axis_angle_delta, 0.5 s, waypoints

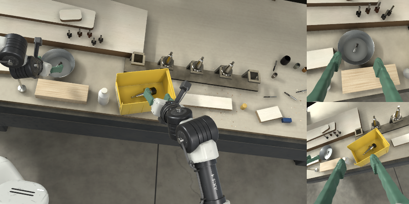R 665 131 371, 36 59 -73, 67 -71 -24, 60. L 502 560 151, 50 29 -81, 50 -86 0, 80. Camera 181 -116 1397, 40 21 -89, 74 -65 18

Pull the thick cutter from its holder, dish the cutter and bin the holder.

done
